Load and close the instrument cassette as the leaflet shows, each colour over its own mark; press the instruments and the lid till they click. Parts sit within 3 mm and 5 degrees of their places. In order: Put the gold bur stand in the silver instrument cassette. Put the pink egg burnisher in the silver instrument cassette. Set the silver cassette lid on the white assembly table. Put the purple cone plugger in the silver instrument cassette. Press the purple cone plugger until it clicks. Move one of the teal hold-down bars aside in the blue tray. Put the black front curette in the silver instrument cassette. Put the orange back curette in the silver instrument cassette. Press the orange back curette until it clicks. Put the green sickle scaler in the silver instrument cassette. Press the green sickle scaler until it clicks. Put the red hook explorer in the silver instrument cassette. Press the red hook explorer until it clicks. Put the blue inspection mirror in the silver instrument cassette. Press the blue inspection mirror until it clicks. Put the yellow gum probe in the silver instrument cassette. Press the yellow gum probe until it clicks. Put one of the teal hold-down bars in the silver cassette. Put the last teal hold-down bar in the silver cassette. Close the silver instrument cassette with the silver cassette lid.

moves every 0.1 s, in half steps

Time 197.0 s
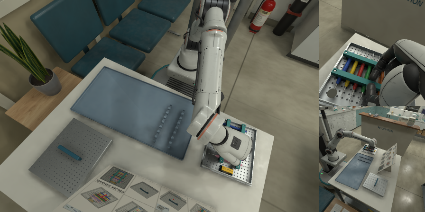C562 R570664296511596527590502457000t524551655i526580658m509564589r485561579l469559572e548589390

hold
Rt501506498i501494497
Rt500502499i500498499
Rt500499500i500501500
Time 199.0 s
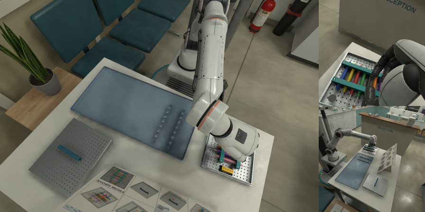C562 R567648296514596523589498454010t524544655i525590657m509562605r486557593l470555584e547586394

R406428500477530476500r500500501
R384454500470536472500
R369476499468540471500
R371490498469542473500
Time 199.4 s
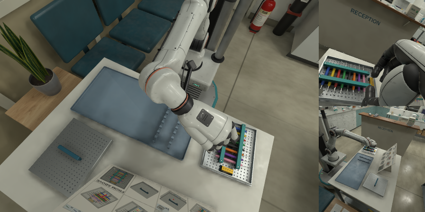C562 R545636294535594497572471437010t524545655i525590657m509562605r486557594l470555584e540581406

R369498499472542480500
R373498497476542488500
R375498496481544494500
R375500496486546498500
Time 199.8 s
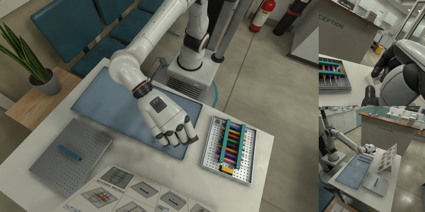C562 R518635291540586469545452425010t524545655i525590657m509562605r486557594l470555584e535579414

R377500495488546504500
R378500494492546506500
R378500494493546508500
R377500492495546507500
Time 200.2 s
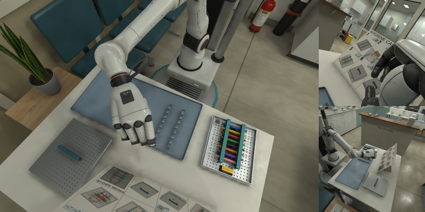C562 R490635289525584452520447417010t524545655i525590657m509562605r486557594l470555584e533578418

R379500491497546508500
R377502491502548508500
R378502490510548506500
R381502491515546504500
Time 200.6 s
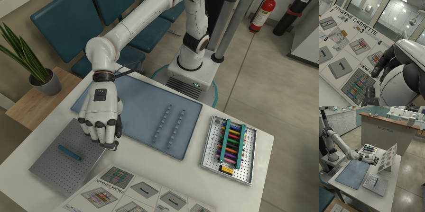C562 R463635286506586450494450413010t524545655i525590657m509562605r486557594l470555584e530579417

R389502489520542504500
R398502489521538503500
R406502487523536502500
R411506489525534501500
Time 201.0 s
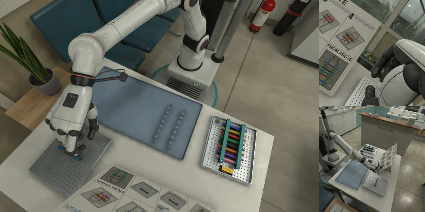C562 R440637285496594465469465411010t524545655i525590657m509562605r486557594l470555584e523585410

R413508488527532500500
R419520490525530501500
R426536490523528502500
R447544493517520503500
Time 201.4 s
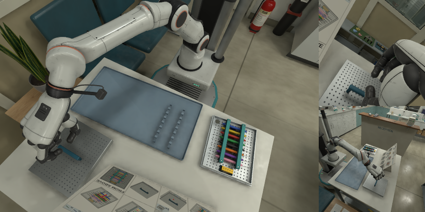C562 R422641284493599485450483415010t524545655i525590657m509562605r486557594l470555584e512598397

R471540497508512503500
R488526499
hold
R500502500501500502500
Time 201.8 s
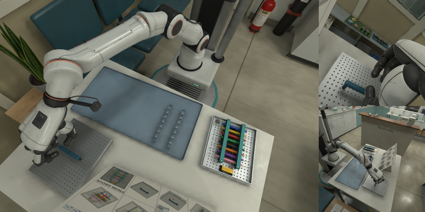C562 R418647283492599489446486417010t524545655i525590657m509562605r486557594l470555584e510602394

hold
hold
R503498501
hold
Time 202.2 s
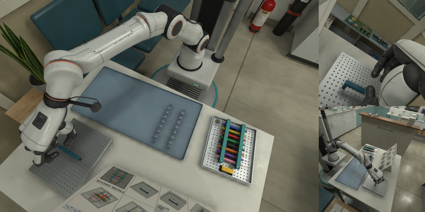C562 R418648283491599489446486417010t524545655i525590657m509562605r486557594l470555584e510602394

hold
R504498500
hold
hold
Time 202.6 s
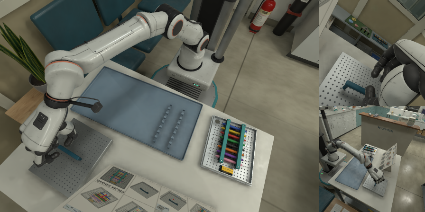C562 R419648283491599489446486417010t524545655i525590657m509562605r486557594l470555584e510602394

hold
R505510502499498498500
R510526502501498497500
R508538503501498497500
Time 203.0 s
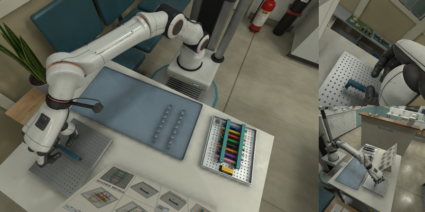C562 R420651283492599489446487417010t524545655i525590657m509562605r486557594l470555584e510601394

R505538502
R501536502
R500530500
R501518502
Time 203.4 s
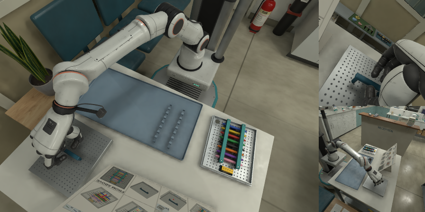C562 R420659283493599489447487416010t524545655i525590657m509562605r486557594l470555584e510601394

hold
hold
hold
Rt500502500i500497500
Rt500505500i500495500
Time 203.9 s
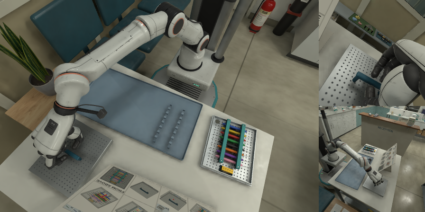C562 R420660283493599489447487416009t524545655i525589657m509562605r486557594l470555584e510601395

hold
Ri500495500
Rt500502500i500500499
Rt500502500
Rt500503500i500501500
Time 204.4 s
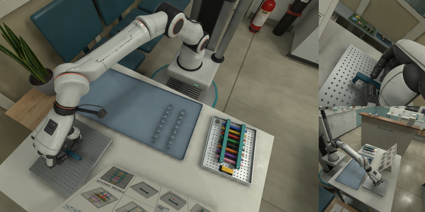C562 R420660283493599489447487416002t524550655i525586656m509562605r486557594l470555584e510601395

Rt500504500
Rt500504500
Rt500499500
Rt501501498i501497498m500500499r500500499
Rt501504497i501494497m500499495r500500496l500501497
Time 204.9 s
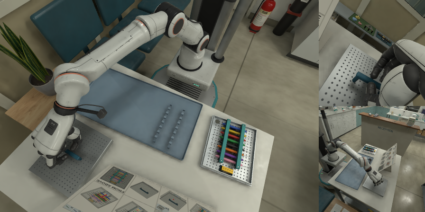C562 R420660283493599489447487416000t524553654i526585656m509562605r486557593l470555584e510601395

R503496501t501506497i501493497l501500496
R503482501m500500495r500500496l501501496
R503466505t501506498m500500495r500500496l501501496
R514458529i501494497r500500496
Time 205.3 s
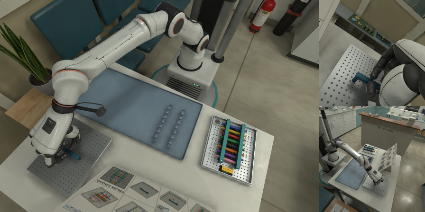C562 R421656284493599489447487416000t525554654i526583656m509562597r486557588l470557579e511600395

R526458556t501507497m500500496r500501496l500501497
R537462578500498500500m500500496r500501496l500501497
R543470590
R549474594502498499500m500500496r500501496l500501497
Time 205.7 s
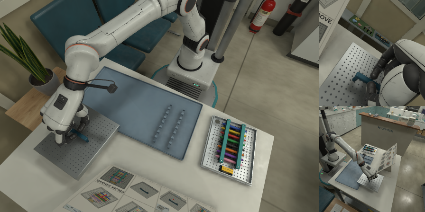C562 R429649301492599488448486416000t525554655i526583656m509562593r486558583l470558575e521587408

R555476591502496499500
R564476587m500501497r499501497l500501498
R575478578503496496500
R589482565m500502499r499502499l500501499
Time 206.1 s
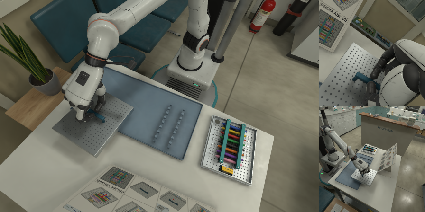C562 R443644318492599488449485415000t525554655i526583656m509563590r486559580l469559573e536576424

R599486553503496496500
R609488535504496498500
R612492518504496498500
R614496501
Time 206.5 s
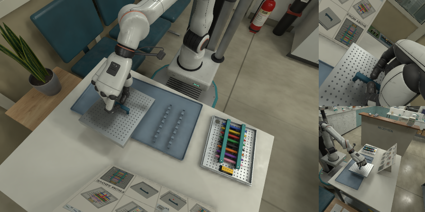C562 R467643324492599488451486414000t525554655i526583656m509564589r485560580l469560572e552572437

R614500487503496496500
R617500479503496496500
R614502476503496496500
R617502475501496497500
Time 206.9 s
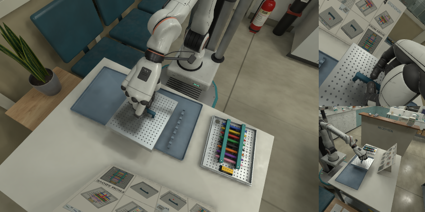C562 R491644320493599489453487413000t525554655i526583656m509564589r485560580l469560572e559572446

R614502474501496497500
R614502474501496497500
R613502475
R615502475499496498500
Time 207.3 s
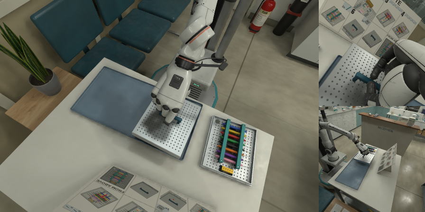C562 R516644314493599489455487412000t525554655i526583656m509564589r485560580l469560572e559572452

R614500476499496498500
R613502475501496497500
R614504474
R613504475501496497500
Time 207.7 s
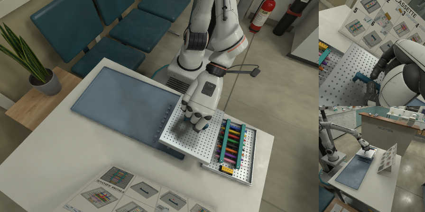C562 R541645308493599489456487411000t525554655i526583656m509564589r485560580l469560572e556572451

R611502476
R599502479499496498500
R587502481
R563500486
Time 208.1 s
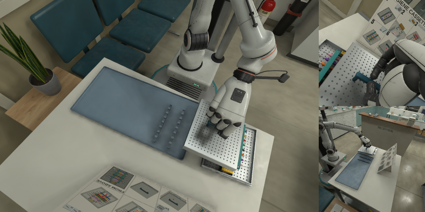C562 R562646303493599488458487410000t525554655i526583656m509564589r485560580l469560572e556572444

R540500491501498497500
R519498497
hold
Rt499507496i501494498r500501499
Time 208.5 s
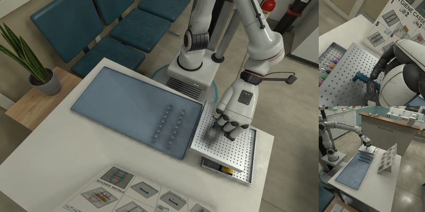C562 R566647303494599489458487410000t525554655i526583656m509564589r485560580l469560572e556572442

hold
hold
hold
Rt501507497i501492496
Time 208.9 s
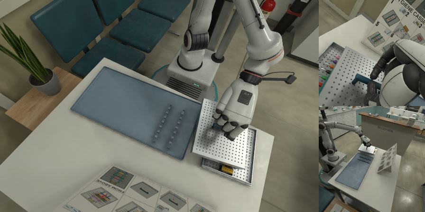C562 R566647303494599489459488410000t523554654i525584657m509564589r486561579l469560572e556572442

R496498502
hold
hold
hold
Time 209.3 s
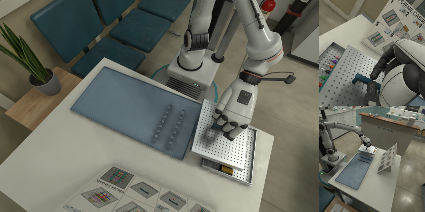C562 R565647303495599489459488410000t523554654i525583657m509564589r486561579l469560572e556572442

R508498494
R518498482
R529498469500502500500
R539498462498504501500
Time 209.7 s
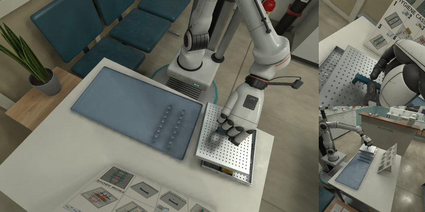C562 R570647297494599489457488410000t523554654i525583657m509564589r486561579l469560572e557572437

R545504460498504501500
R541508461497504499500
R523516475
R509522491
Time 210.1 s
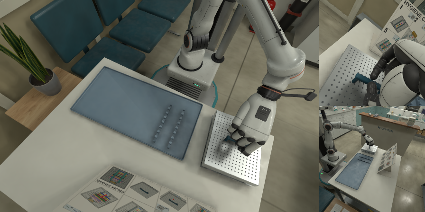C562 R577650290494599489455487412000t524554655i525583657m509564589r486561579l469560572e561573427

R498522501
R496516504
R496510504
R499508503
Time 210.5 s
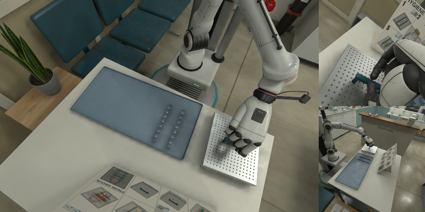C562 R577654291494599488456487411000t523554654i525583657m509564589r486561579l469560572e561573427

R498506501
R498500501
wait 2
R499504503
R499512503
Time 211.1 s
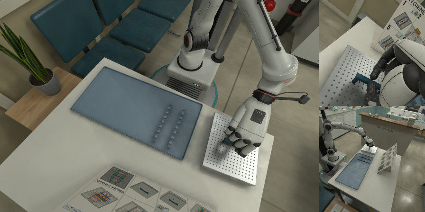C562 R577655290494599488456486411000t523554654i525584657m509564589r486561579l469560572e561573427

R499518503
R499522503
R499522503
hold
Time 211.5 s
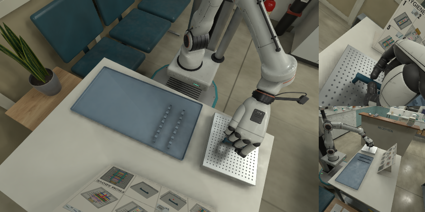C562 R577656290494599487456486412000t523554653i525584656m509564589r486561579l469560572e561573427

hold
R498514501t501503499i501496499
R498508501t501500500i500499500
R499504503t500499500i500501500
R499502503t500498500i500502500
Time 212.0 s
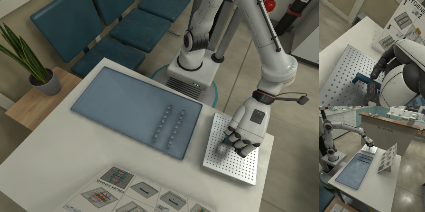C562 R577656290494599488456486411000t523553653i525584656m509564589r486561579l469560572e561573427

R499498503t500497500i500503500
R498492501t500497500i499503500
R498478501t500490501i498509500m500499506r500500504l501497503
R499464503t500485501i498513500m500499508r500498505l500498504
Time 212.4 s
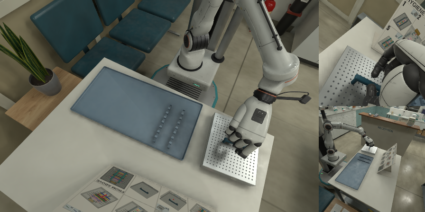C562 R577653290494599488455487411010t523546654i524592656m509563593r486560582l469558574e561573427

R503448510496500502500t499481506i497516507m499500508r500497510l501497508
R506438517491500504500t496483514i498512515m499500508l501499505
R511438530484500508500t496488515i499506512m500499507r500500505
R517442543477500512500t498495509i499504507m500499506r500500503l501500502
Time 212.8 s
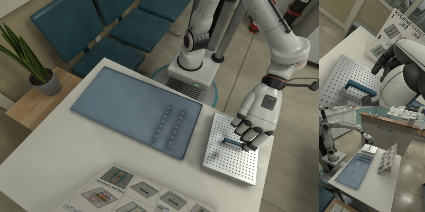C562 R579640294490597479456476413038t519525669i522607670m509562603r486558590l469556580e559572434

R523446549471500514500r500500503l500500502
R523446549471500514500t499499501l500500502
R523448549473500513500t501501499r500499502l500500503
R522450547473500513500t502499500
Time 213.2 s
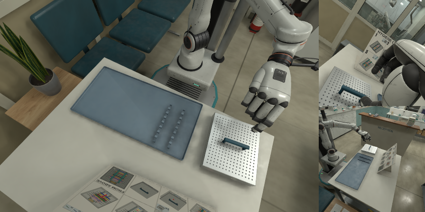C562 R584628304480588458460453421039t520525670i521609672m509562605r486557593l469556584e553572447

R517462538479500511500
R513472529484500508500l501499501
R505486515t500499500
hold
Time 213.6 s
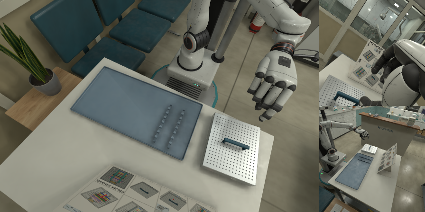C562 R586622308476582449463443426040t522524670i521609672m509562605r486557594l470555585e549573451

hold
hold
hold
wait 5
R498498501498500501500
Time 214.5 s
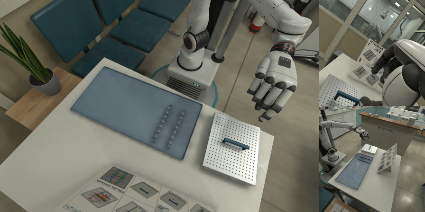C562 R586623308476583450463444426041t521524670i521609672m509562605r486557594l470555585e549573451

hold
hold
hold
hold
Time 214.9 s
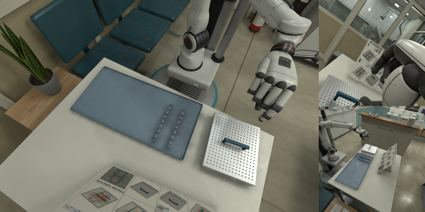C562 R586623308475582449463443426041t521524670i521609672m509562605r486557594l470555585e549573451

hold
hold
